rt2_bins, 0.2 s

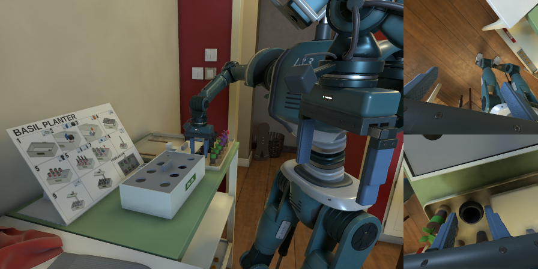R 275 -350 64, 0 0 -100, 83 -56 0, 48. L 253 329 293, 0 -1 -100, 0 -100 1, 110. Base. Camera 507 589 447, -24 -92 -30, -97 25 0

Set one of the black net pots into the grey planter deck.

0 128 128 128 128 128 128 178 128 128 128 128 128 128 0 128 128 128
